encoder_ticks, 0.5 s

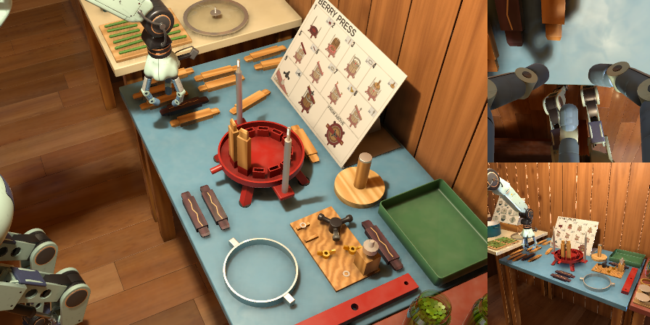R joints 12 32 93 3 46 123, 508 -108 130, 0 0 -100, -72 -70 0, 39, tips 0 -28 147, 24 14 147, -23 14 146. Torso joints 253. Base. Camera -114 -1126 1136, 45 51 -73, 74 -67 -1
2180,2414,3108,2078,2569,3442,39,0,-28,147,24,14,147,-23,14,146,253,0,0,2048

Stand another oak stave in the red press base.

2053,2458,3156,2050,2473,3587,39,0,-28,147,24,14,147,-24,14,146,253,0,0,2048
